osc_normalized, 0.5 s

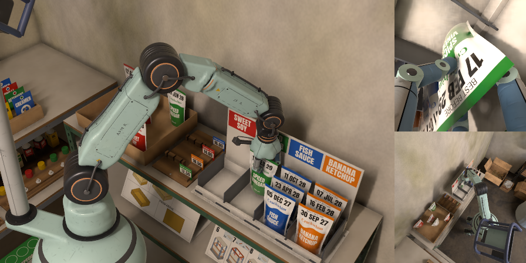R 308 -433 143, 14 3 -99, 93 -34 13, 10, tips 0 -13 147, 9 7 147, -12 7 146. Base. Camera -719 -572 1146, 72 26 -64, 33 -94 -1

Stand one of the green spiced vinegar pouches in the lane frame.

[0.010, -0.002, -0.095, 0.000, 0.000, 0.009, 1.00, 0.000, 0.000, 0.000, 0.000, 0.000, 0.000, 0.000, 0.000, 0.000, 0.000, 0.000, 0.000]
